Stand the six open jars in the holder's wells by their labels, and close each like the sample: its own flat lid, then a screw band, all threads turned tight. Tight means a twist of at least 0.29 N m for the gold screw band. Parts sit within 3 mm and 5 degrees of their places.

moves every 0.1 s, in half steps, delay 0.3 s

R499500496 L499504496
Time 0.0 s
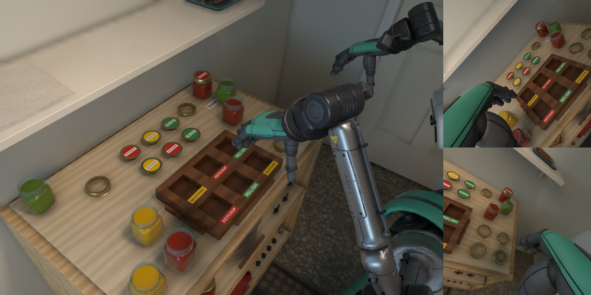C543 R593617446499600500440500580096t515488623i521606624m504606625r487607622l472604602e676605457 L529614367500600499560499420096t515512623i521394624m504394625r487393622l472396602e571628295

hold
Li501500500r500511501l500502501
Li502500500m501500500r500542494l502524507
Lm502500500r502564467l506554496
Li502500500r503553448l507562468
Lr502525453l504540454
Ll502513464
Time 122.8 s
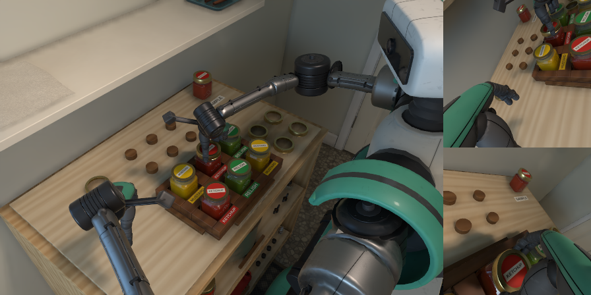C543 R498669431500600501531499595067t516507624i524588625m506589625r490543556l478542551e563613446 L459654356500600500515500401090t515506624i524401626m506401626r490460566l478461559e509605264

Rt501524498i499489500m500489499
hold
Rt500516499i499493500m500493499
Rt500504500i500498500m500498500e500490500
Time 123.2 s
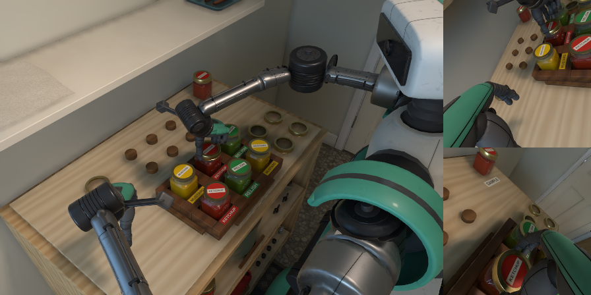C543 R498669431500600501552499585067t516506625i524587625m506588625r490543556l478542551e561611443 L458654356500600500515500401090t515506624i524401626m506401626r490460566l478461559e509605264

R502504500500492500500t500499500i500501500m500501500e501478504
R502504500500472500500t500499500i500502500m500502500e507472515
R502504500498446500500t500499500i500502500m500502500
R500500500498420500500t499499500i500503500m500503500
R502500500500404500500t499494500i500506500m500506500r500499502l500499501e542464556
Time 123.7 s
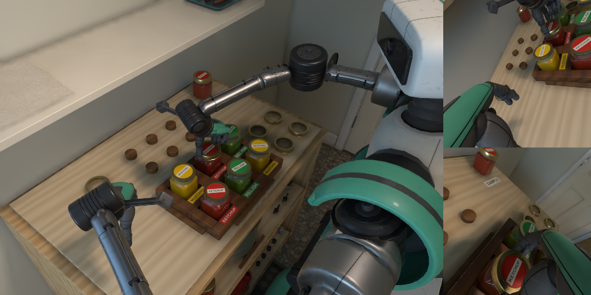C543 R499670431500600501545499589071t517503624i524589625m506589625r490543556l478542551e561607444 L459654356500600500515500401090t515506624i524401626m506401626r490460566l478461559e509605264

R502500500500396500500t499493500i500506500m500506500r500496504l501497503
R502502498498396500500t499495500r500499505l501498505
R502502498498396500500r500499503
R502502500498396502500t500501500r500501505l500500502
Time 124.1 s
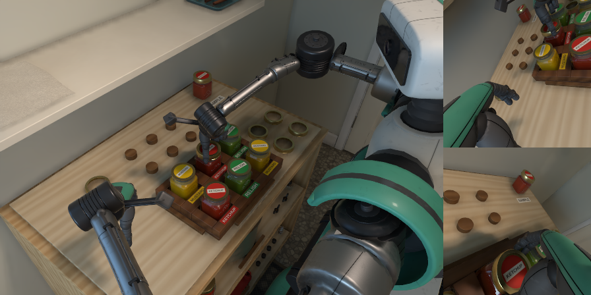C543 R499670431500600501481499598082t516498624i524595625m506595625r490542557l478540552e569601455 L459654356500600500515500401090t515506624i524401626m506401626r490460566l478461559e509605264

R500500500498396502500i499500500l500501503e576486555
R500500500498396502500
R500500500498396502500r500500502l500500503
R502502502498400500500e551492526
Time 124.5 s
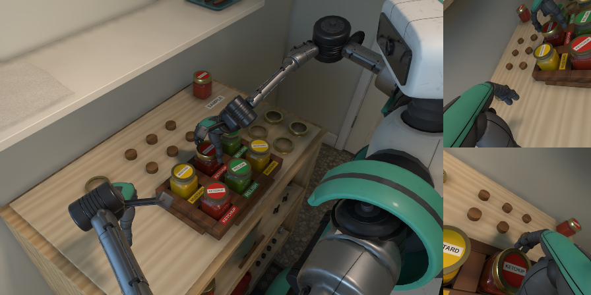C543 R499670431500600500419500558084t515497624i524596625m506596625r490541563l478539556e583599468 L459654356500600500515500401090t515506624i524401626m506401626r490460566l478461559e509605264

R499500504498412502500r500499501
R496500503498424502500r500499501
R496500503498430502500l501500501
R496500503498434502500
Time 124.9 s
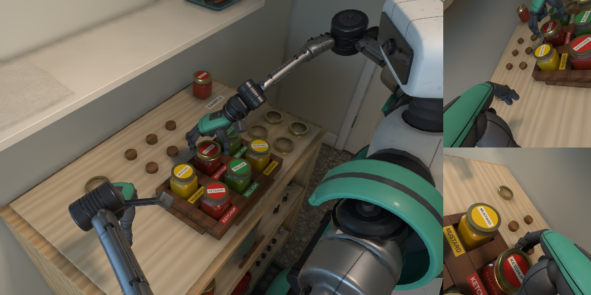C543 R499670431500600501401501490084t515498624i523596625m506596625r490541565l478539559e594597473 L459654356500600500515500401090t515506624i524401626m506401626r490460566l478461559e509605264

R498500502498446502500
R500502500500468500500
hold
hold
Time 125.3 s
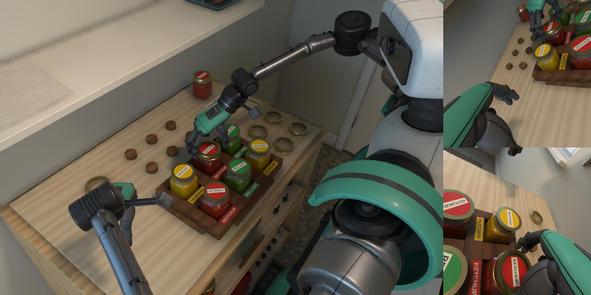C543 R499669431500600500416499446084t515498624i523596625m506596625r490540566l479539560e595602474 L459654356500600500515500401090t515506624i524401626m506401626r490460566l478461559e509605264

hold
R502504502t500505500i500495500m500495500
R503504504500502500500t500510500i500490500m500490500
R502504502500504500500t500504500i500498500m500498500
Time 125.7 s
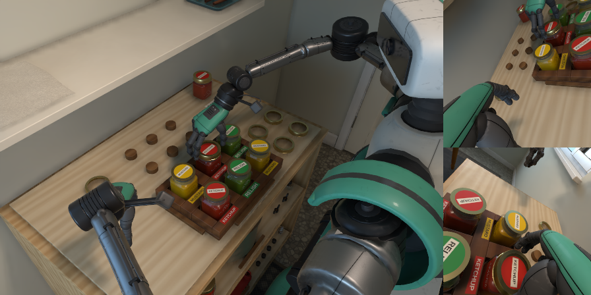C543 R499669431500600500418500442084t515498624i523596625m506596625r490540566l479539560e594603474 L458654356500600500515500401090t515506624i524401626m506401626r490460566l478461559e509605264

R502502500500510500500t500515501i500493501m500493500r500500498l500500498
R502502500500526500500t501526499i499488501m500488499r500500497e504474501
R500502500500540500500t502535495i499482500m500482498l501500497
R500502500500554500500r500500497l501500497
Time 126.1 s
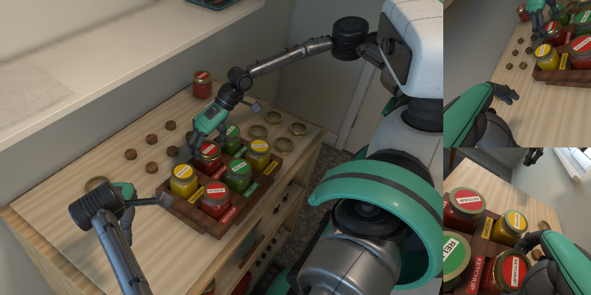C543 R499670431500600500415500447069t515507625i524590626m506591625r490540565l479539559e595603474 L458654356500600500515500401090t515506624i524401626m506401626r490460566l478461559e509605264

R500504500500564498500t502534494i498481499m500481497r500500497e497478496
R500504500500572498500l500500498
R500504500500584500500r500500497l500500498
R500504500502594500500l500500498
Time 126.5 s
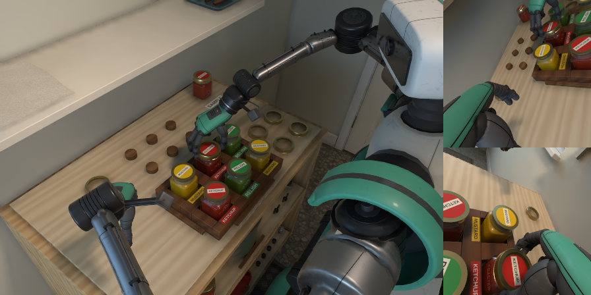C543 R499670431500600500401500485067t516509625i524590626m506591625r490540561l479539556e594597474 L458654356500600500515500401090t515506624i524401626m506401626r490460566l478461559e509605264

R500504502502602498500e445502471
R498504502500606498500r500501498l500501498
R498504502500606500500e427504451
R500504502502606498500
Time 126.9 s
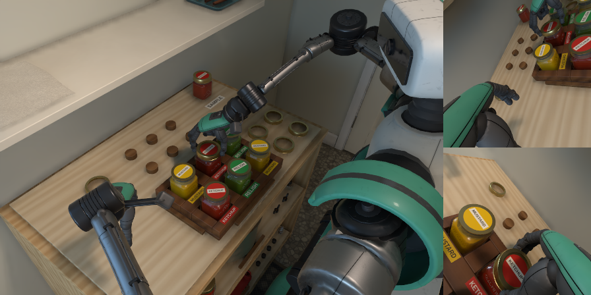C543 R499670431500600500410500543067t516509625i524590626m507590625r490540559l479539554e587598470 L459654356500600500515500401090t515506624i524401626m506401626r490460566l478461559e509605264

R500504502502606498500r499501498l500501499
R500504502502606498500e437524435
R501504504500604498500
R501504504500602498500r500502499l500501499
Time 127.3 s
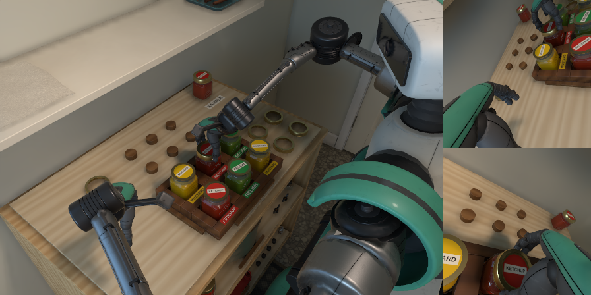C543 R498670431499600500465500594067t516508625i524589626m507589625r490541557l479541552e572601459 L458654356500600500515500401090t515506624i524401626m506401626r490460566l478461559e509605264

R502504502502590498500e463516445
R502504502502570500500e470490454
R502504502500540500500
R502504502500516500500
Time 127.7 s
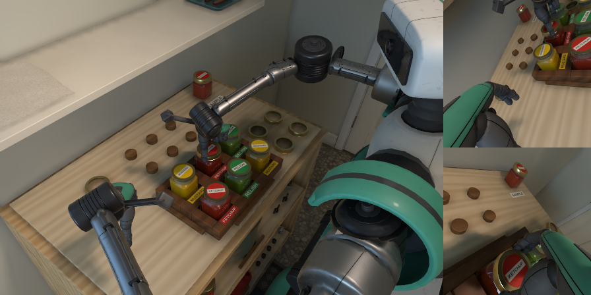C543 R498670431500600500542500591067t516507625i524588626m506589625r490543556l478542551e562607446 L458654356500600500515500401090t515506624i524401626m506401626r490460566l478461559e509605264

hold
hold
R502502502t500528496i499486499m500487498
R502502502500494500500t500511500i499495500m500495500
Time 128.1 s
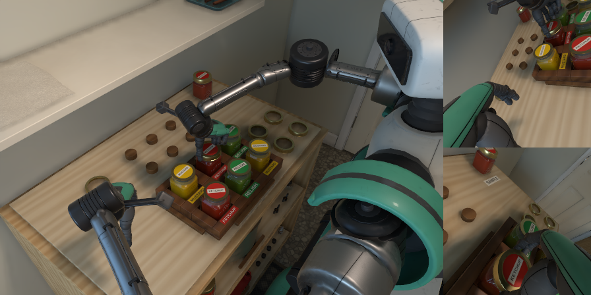C543 R498670431500600500553500585067t516507625i524588626m506589625r490543556l478542551e560606442 L458654356500600500515500401090t515506624i524401626m506401626r490460566l478461559e509605264

R502502502500474500500t500499500i500501500m500501500e508482515
R502502502500450500500t500499500i500502500
R500500502500424500500t499499500i500502500m500502500
R500502502500404500500t499499500i500503500m500503500e539462554
R502502502498396500500t499495500i500505500m500505500r500499501l500500501
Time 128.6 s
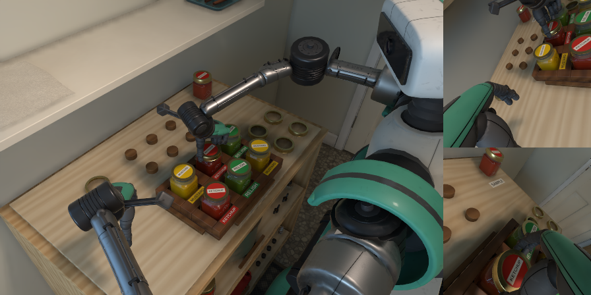C543 R499670431500600501531499595071t517504625i524590626m506590625r490543556l478542551e561604445 L458654356500600500515500401090t515506624i524401626m506401626r490460566l478461559e509605264

R502502500498394500500t498493500i500505500m500505500r500498504l500498504e557462562
R502500500498394502500t498493499l501497504
R502500498498394502500t499497499m500502500r500498507l501499503e570472559
R502500498498394502500t499500500r500499505l501498503
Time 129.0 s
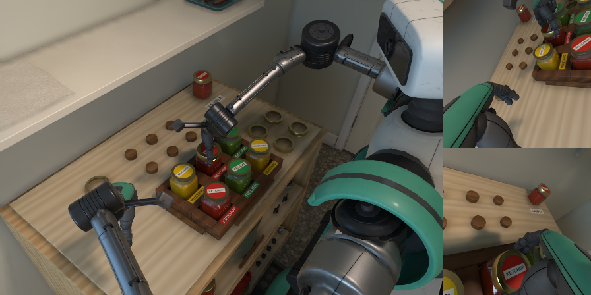C543 R498670431500600500458500591082t516498625i524595626m506595625r490542558l478541553e571597457 L459654356500600500515500401090t515506624i524401626m506401626r490460566l478461559e509605264

R502500500498394502500t500501500r500500504l501498503
R502500500498396502500r500500502l501499503e565494540
R502500500498400502500r500500502
R500500500498412502500r500500502e530476511
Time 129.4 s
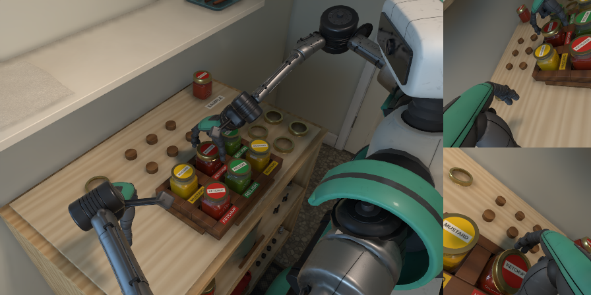C543 R499670431500600500411500546085t515497625i524596626m506596625r490540564l479539557e585594468 L459654356500600500515500401090t515506624i524401626m506401626r490460566l478461559e509605264

R498500502498426502500l500500501
R496498503498434502500l500500501
R498500502498436502500
R498500502498436502500
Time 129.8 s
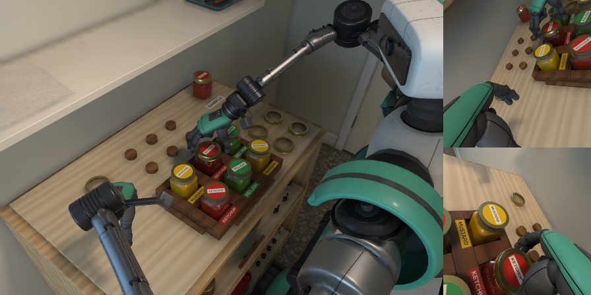C543 R499670431501600500402501483084t515497624i524596626m506596625r490540566l479539558e592591472 L458654356500600500515500401090t515506624i524401626m506401626r490460566l478461559e509605264

R500500500498454502500
R500500500500478502500
hold
R502502498500500500500
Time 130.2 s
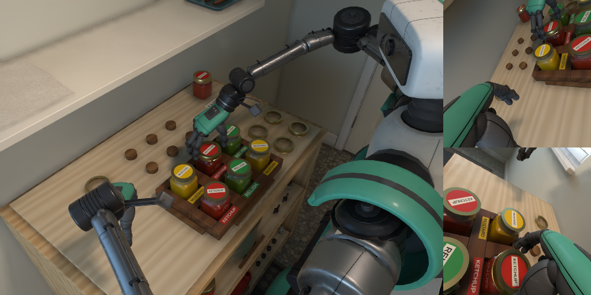C543 R499670431500600499418499443084t515497624i524596626m506596625r490540566l479539559e593599473 L458654356500600500515500401090t515506624i524401626m506401626r490460566l478461559e509605264

Rt500501500m500499500
R502504500t500507500i499494500m500493500
R504506501t500512500i499489500m500488500
R504504501500504500500t500503500i500501500m500499500
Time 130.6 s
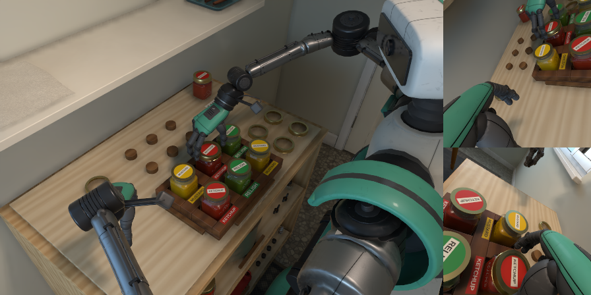C543 R499670431500600500418499442083t515498624i524595626m506596625r490540566l479539559e593599473 L459654356500600500515500401090t515506624i524401626m506401626r490460566l478461559e509605264

R502502500500508500500t500510500i500497500m500495500r500500499l500501499
R502502500500520500500t501522499i499490500m500489499r500500497l500501498
R500502500500534500500t502535495i499481499m499481497l501500497e497454492
R500504500500548498500r500500497l501500497e496448490
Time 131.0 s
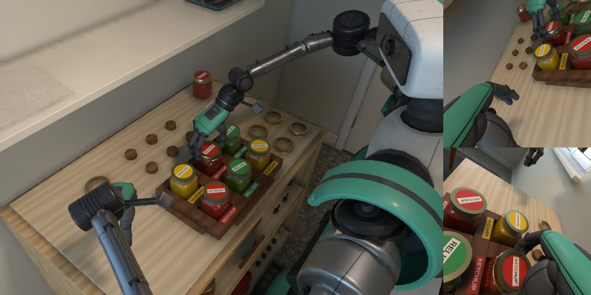C543 R499670431499600499416499446070t515506625i524591626m507591625r490540566l479539559e594599474 L458654356500600500515500401090t515506624i524401626m506401626r490460566l478461559e509605264

R502504500502558498500t503536494i499481499m499479497r500500497e497474494
R502504500502564498500m500479497r500500497l500500498e500500500
R502504500500572498500t503533494i498482499m500480497r500500497l500500498
R502504500500586498500t503532494i498483499m500481497r500500497l500501498
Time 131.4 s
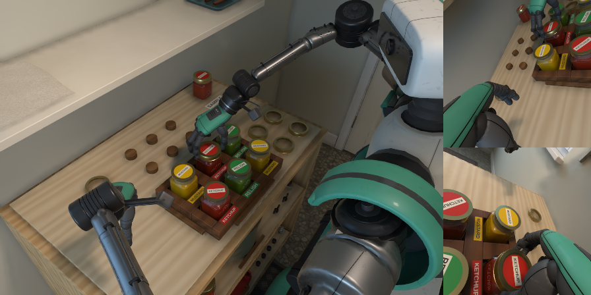C543 R499670431500600500402500479066t514508625i524589626m506590625r490540562l479539555e593592472 L458654356500600500515500401090t515506624i524401626m506401626r490460566l478461559e509605264

R502504500500596500500t502530495i498484499m500482497l500501498
R500504500502604500500t502528496i498485500m500483498r500501497l500501498e440504465
R500504502502606498500t501525497i498486500m500485499
R500504502502606498500t501522498i499488500m500486499l500501499e427510447
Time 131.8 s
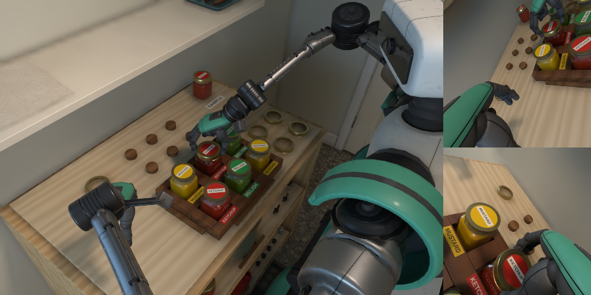C543 R499670431499600500409499541067t516508625i524589625m506590625r490540559l479540553e588594470 L458654356500600500515500401090t515506624i524401626m506401626r490460566l478461559e509604264

R500504502500606498500t499521498i499489500m500487499r499501499l500501499
R500504502500606498500t499523498e433520438
R500504502500604498500t500526497i498488500m500486498r499501499
R500504500500604498500t500530496i498486500m500485498r500502499
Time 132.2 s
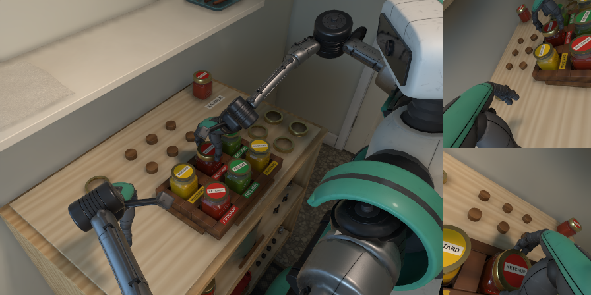C543 R499670431499600500463500593067t516507625i524588626m506589625r490541557l478541551e574597460 L458654356500600500515500401090t515506624i524401626m506401626r490460566l478461559e509605264

R502504500500598498500t501532495i498486499m500484497e458530444
R502504500500584498500
R504504501500562498500t508530496
R506502501500532500500t513529497m498484498
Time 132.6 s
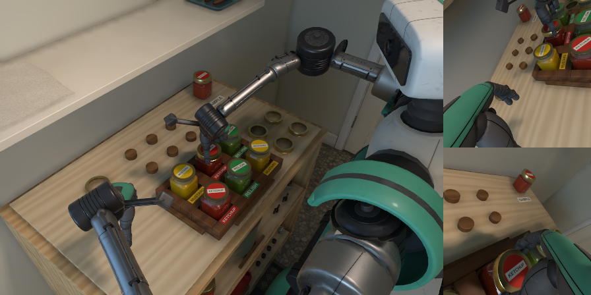C543 R498670431500600500533500594066t508508624i526588626m508589625r490543556l478541551e563603447 L458654356500600500515500401090t515506624i524401626m506401626r490460566l478461559e509605264

Rt518527497i496488499m497485498
R502502502500504500500t519525498i495488500m498488499
Rt519524498i495489500m499489499
Rt519522498m499490499
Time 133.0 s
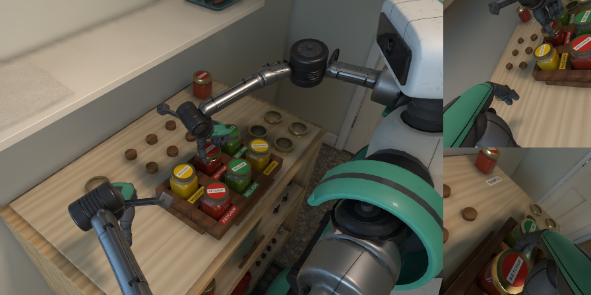C543 R499671430500600500551500586065t506508624i526588625m507588625r490543556l478541551e560606443 L458654356500600500515500401090t515506624i524401626m506401626r490460566l478461559e509605264

Rt513517499i497491500m499493499
Rt504506500i500496500m500497500
R495500505t498500500i501500500m500501500
R495498505t499499500i501501500m500502500
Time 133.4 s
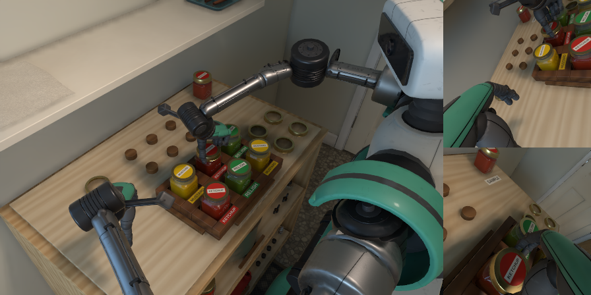C543 R500671430501600500551500586066t510507624i524589625m506587625r490543556l478541551e560606443 L459654356500600500515500401090t515506624i524401626m506401626r490460566l478461559e509605264

R496496503t500499500i501502500m500502500
R498490502t501499500i500503500m500503500e500484500
R500482502t502495500i500505500m500505500r500499501l500500501e500472500
R507466507t505489500i499509500m500510500r500498504l500500503e505456507
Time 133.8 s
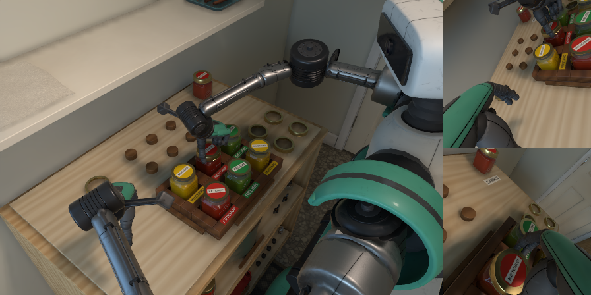C543 R499670431500600500552500585071t507504624i525590625m506589625r490543556l478541551e560606443 L458654356500600500515500401090t515506624i524401626m506401626r490460566l478461559e509605264

R515456518500498500500t506485499i499510500m500514500r500499503l500499503e513442516
R528464538500482500500t505489499i499506500r500498506l501498506e533442543
R546480557500462500500t503495500i499503500m500506500r500499504l500499503e558452572
R558496572498442500500i500502500r500500504l500500503e583458590
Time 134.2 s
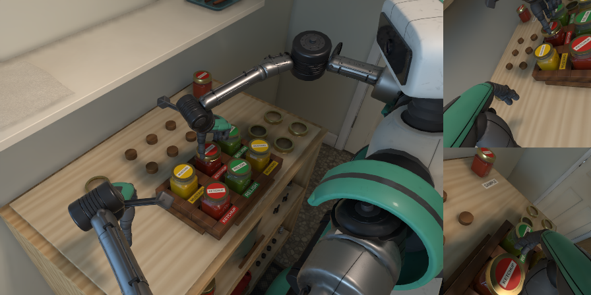C543 R500663432500600501552499586090t511494624i524599625m506599625r490542559l478541553e561598445 L458654356500600500515500401090t515506624i524401626m506401626r490460566l478461559e509605264

R563504579498426500500r500500502l500500502
R567514578500420498500i500501500r500500502
R567520576500418500500t501501500r500500502
R565524577500420500500r500500502l501500501
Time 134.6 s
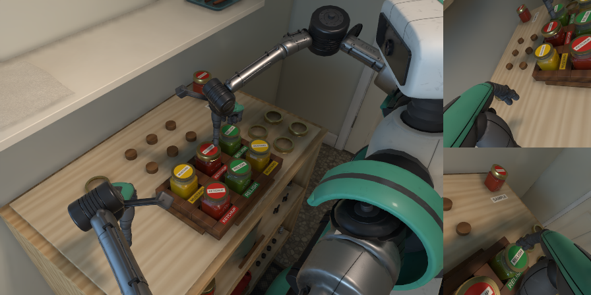C543 R511661447499600500515500599096t514489623i524603625m506605625r490541563l478540557e578589462 L458654356500600500515500401090t515506624i524401626m506401626r490460566l478461559e509605264

R563530577500420500500
R563534575500420500500r500499501
R564536573500420502500l500499501e668546521
R562538571500420502500e656556503
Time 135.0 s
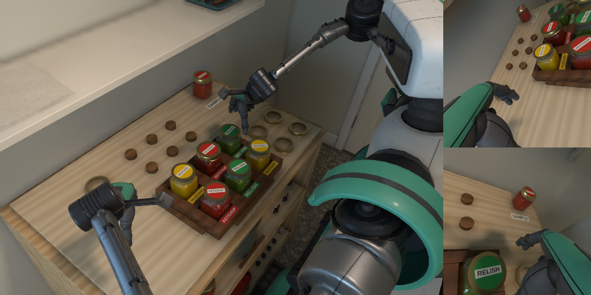C543 R525666463500600500457500590096t515490623i524604625m506605625r490541566l479540559e607590477 L458654356500600500515500401090t515506624i524401626m506401626r490460566l478461559e509605264

R562540571500422500500
R555536566500430500500
R544528560500440502500
R541528554500446502500
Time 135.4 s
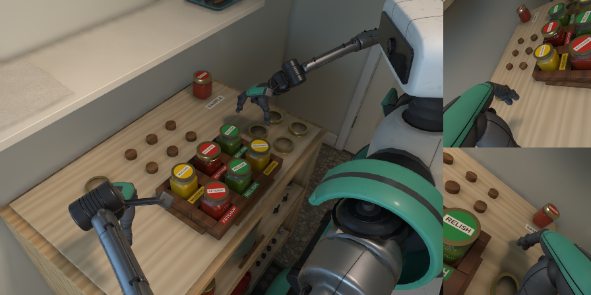C543 R540674479501600500411501546096t515490623i524604625m506605625r490540566l478539560e639599479 L459654356500600500515500401090t515506624i524401626m506401626r490460566l478461559e509605264

R541528550500446502500
R541530550500446500500e515518493
R539528550500448500500e506522497
R538530548500446500500e496520501
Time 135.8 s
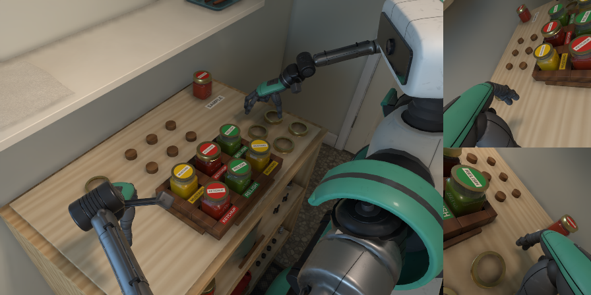C543 R549680490500600500400500507096t515490623i524604625m506605625r490540566l478539560e650603476 L459654356500600500515500401090t515506624i524401626m506401626r490460566l478461559e509605264

R538530548500444502500
R531526540500454502500
R520518525500468502500
R510510513500484500500
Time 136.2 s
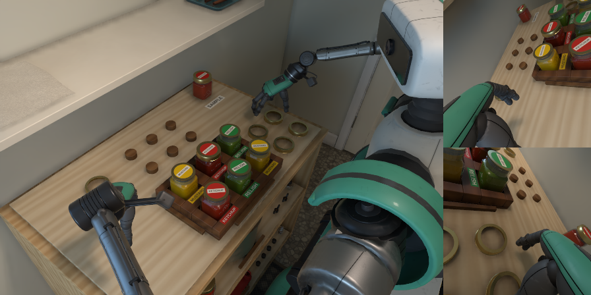C543 R556685500500600500404500474096t515490623i524604625m506605625r490540566l478539560e648607476 L459654356500600500515500401090t515506624i524401626m506401626r490460566l478461559e509605264

hold
hold
R500522498502500500500t500503501i500498500m500499500
R500540498t500511501i500493500m500493500
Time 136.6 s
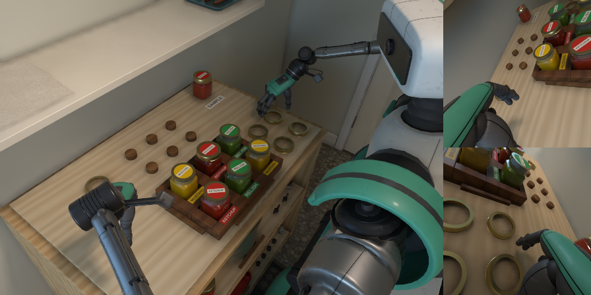C543 R559687503500600499408499460096t515490623i524604625m506605625r490540566l478539560e646608477 L459654356500600500515500401090t515506624i524401626m506401626r490460566l478461559e509605264

R500540498t500516501i500488500m500488500
R500526500i500488500m500488500
Rt500510500i500488500m500488500
R500504500i500494500m500495500
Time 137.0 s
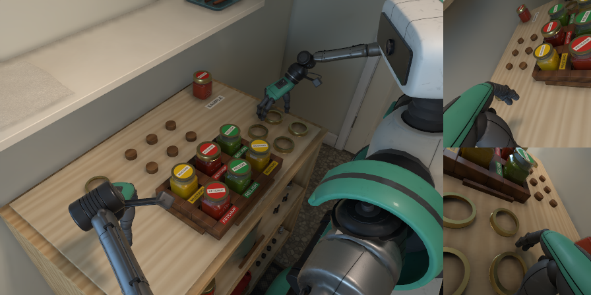C543 R559693503500600500408500460083t515499625i524596625m506598625r490540566l478539560e644610477 L459654356500600500515500401090t515506624i524401626m506401626r490460566l478461559e509605264

Rt500501500i500499500m500495500
Rt500509500i500497500m500498500
Rt501523498i499490500m500491499r500500498l501501498
Rt502536495i499482500m500484498r500500497
R500500500t503537493i498481499m500483497l501500497
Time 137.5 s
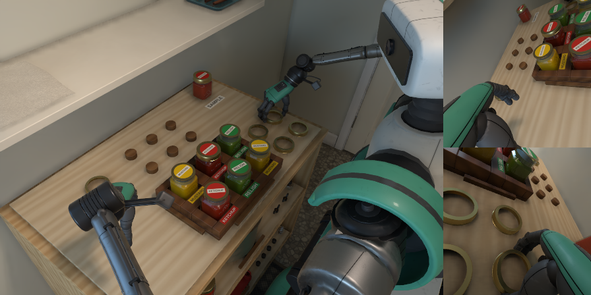C543 R559694503500600500408500460069t515506624i524589625m506590625r490540566l479539559e643610477 L459654356500600500515500401090t515506624i524401626m506401626r490460566l478461559e509605264

R500492500500498500500t502534494r500500497l501500497
R497482496500496500500t502529496i498483499m500485498r500500497
R489466480500482500500t502524498i499486500m500488499r500500497l500500498
R479456461500464500500t501522498i499488500m500490499r500500497l500500498
R468452440500452500500t501520498i499489500m500491499l500500498e473484508
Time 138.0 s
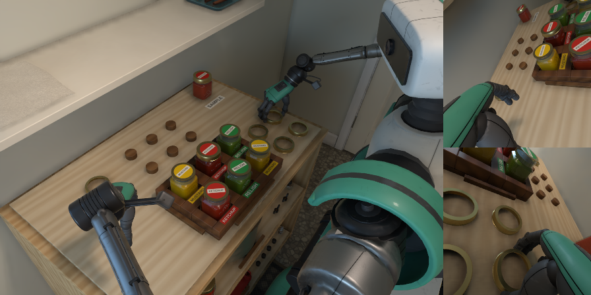C543 R558692503500600500409500459067t515508624i524589625m506589625r490540562l479539556e644610477 L459654356500600500515500401090t515506624i524401626m506401626r490460566l478461559e509605264

R460452426500448500500t501519498r500501497l500501498
R456454416500446498500t501522498i498488500m500490499l500501498
R456456414500446498500t502524498i498487500m500489499l500501498
R456456414498446500500r499501498
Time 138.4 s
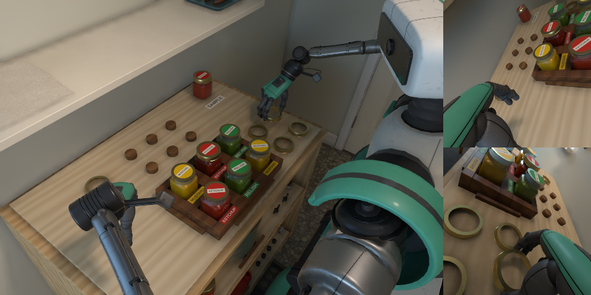C543 R552682491499600500426500433067t515507624i524589625m506589625r491540559l479540553e640607479 L459654356500600500515500401090t515506624i524401626m506401626r490460566l478461559e509605264

R456458414498446500500i499486500l500501499e438484506
R456458414500448500500t501526497m500488499r499501499e432480503
R456458414500448500500t501527497i499485500r500502499e429482499
R457462412498446500500m500487498e422484494
